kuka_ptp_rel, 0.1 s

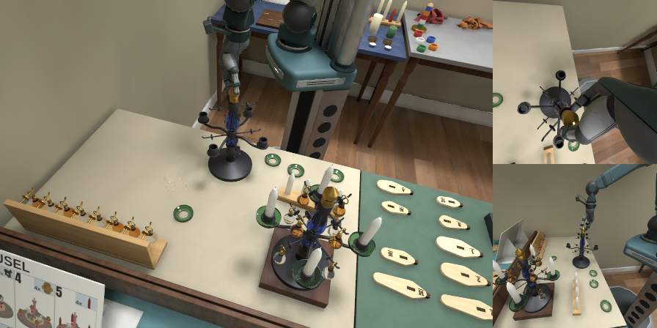R joints -46 11 110 59 129, 367 341 298, -7 60 -80, 10 -79 -60, 20, tips 15 22 124, 15 70 125, 6 45 63. Torso joints 651. Base. Camera 539 1039 785, -21 -64 -73, -97 23 8

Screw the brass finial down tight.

PTP_REL {A1 0.72, A2 1.03, A3 -1.42, A4 0.40, A5 -12.91}
GRIP(20.4)
